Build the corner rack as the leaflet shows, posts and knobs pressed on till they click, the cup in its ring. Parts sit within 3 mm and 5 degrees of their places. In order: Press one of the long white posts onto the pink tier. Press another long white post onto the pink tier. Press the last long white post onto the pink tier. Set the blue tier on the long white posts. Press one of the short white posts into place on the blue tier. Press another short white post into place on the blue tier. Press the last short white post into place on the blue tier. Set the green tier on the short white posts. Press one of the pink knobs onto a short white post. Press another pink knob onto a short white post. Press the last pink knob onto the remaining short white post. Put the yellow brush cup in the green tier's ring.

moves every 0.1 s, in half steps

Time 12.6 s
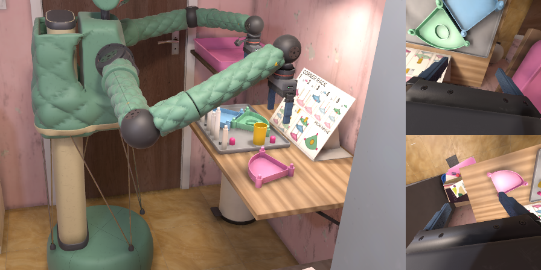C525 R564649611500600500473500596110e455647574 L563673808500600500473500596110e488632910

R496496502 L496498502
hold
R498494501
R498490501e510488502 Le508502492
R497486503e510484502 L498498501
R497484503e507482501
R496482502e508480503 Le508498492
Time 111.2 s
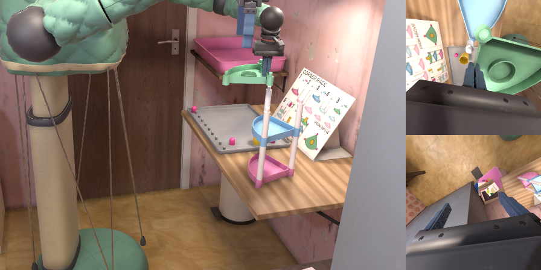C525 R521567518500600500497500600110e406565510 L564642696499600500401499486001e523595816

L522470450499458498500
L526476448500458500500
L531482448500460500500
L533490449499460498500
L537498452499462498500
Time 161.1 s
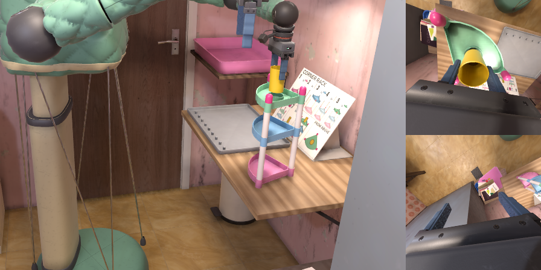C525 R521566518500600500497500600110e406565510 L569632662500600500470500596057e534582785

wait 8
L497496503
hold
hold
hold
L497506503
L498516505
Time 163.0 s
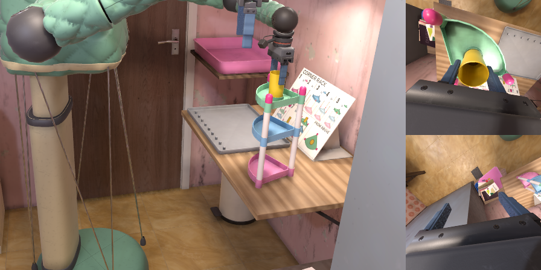C525 R521567518500600500497500600110e406565510 L569637662499600500470500596057e534585785

hold
hold
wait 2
L498504501
L498510501
L496510502
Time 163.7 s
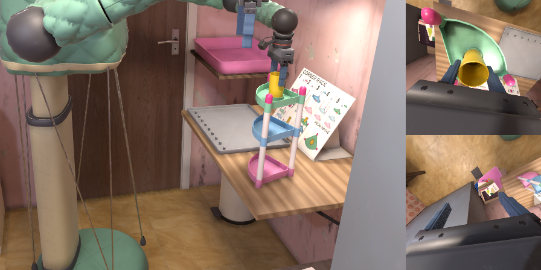C525 R521567518500600500497500600110e406565510 L569639662500600500470500595057e534586785

L497506503
L497504503
hold
hold
L497498503500500500523
hold
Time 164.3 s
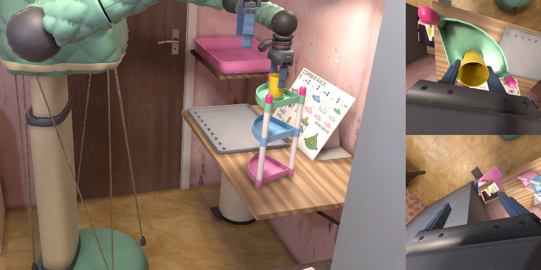C525 R521566518500600500497500600110e406565510 L569640662500600500470500595057e533586785

hold
hold
L496480502
L496452502
L488430498
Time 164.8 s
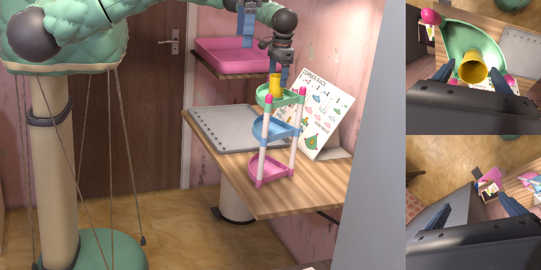C525 R521567518500600500497500600110e406565510 L569636663499600500470500596080e534584785

L472426494
L450430488
L430432483
L417432478
L408442476
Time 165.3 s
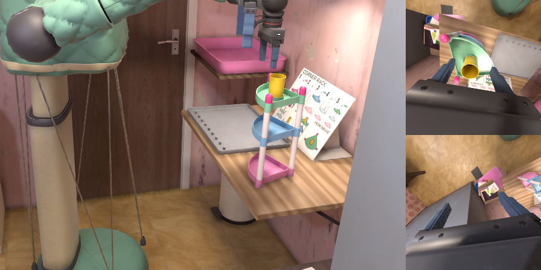C525 R521566518500600500497500600110e406565510 L556619659500600500470500595080e535576784

L405458474e504494464
L405474474e504502462
L417494478e502514462
L432510483
L450522488
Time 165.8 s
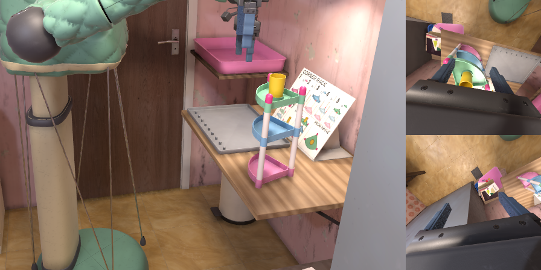C525 R521566518500600500497500600110e406565510 L535614652500600500470500595080e536576778

L470524495
L485518500
hold
L494500502
hold
